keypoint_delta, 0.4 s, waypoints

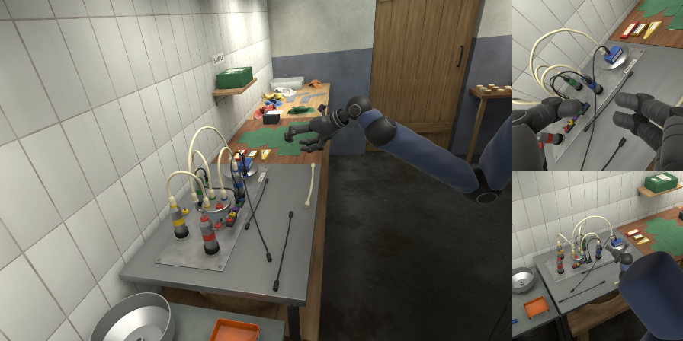R 97 417 968, -71 55 44, 70 57 42, 44, tips 0 -34 159, 15 32 160, -15 33 160. Base. Camera 701, -5 47 88, 99 12 0

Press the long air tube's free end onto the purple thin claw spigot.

R469522384509537468524547444t500500500i500500500m500500500 B500500500
